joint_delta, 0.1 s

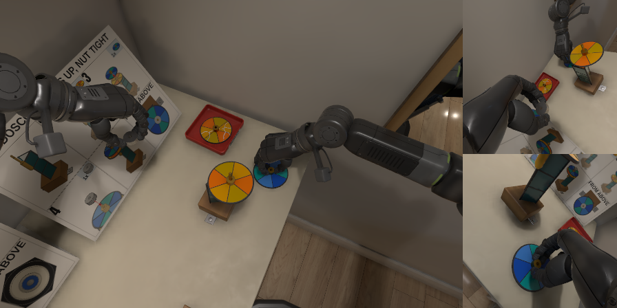R joints 57 43 -63 86 82 -55 -30, 524 -168 19, 0 0 -100, 48 88 0, 10, tips 15 33 124, 24 58 125, 6 58 125, -10 40 64, -21 40 58. L joints 96 30 -82 62 113 -72 -45, 597 124 243, 0 0 -100, -26 96 0, 18, tips 16 -31 124, 23 -64 125, 6 -63 125, -10 -43 56, -22 -42 51. Torso joints 277. Base. Camera 256 49 691, 46 -18 -87, -37 -93 -1

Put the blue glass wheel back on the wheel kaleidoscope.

R503503501507499497508490t501513495i498494497m500493497r500500497l501500498 L500500500501500500500485t501487496i500507498m500506498r500500500l500500500 B500500500
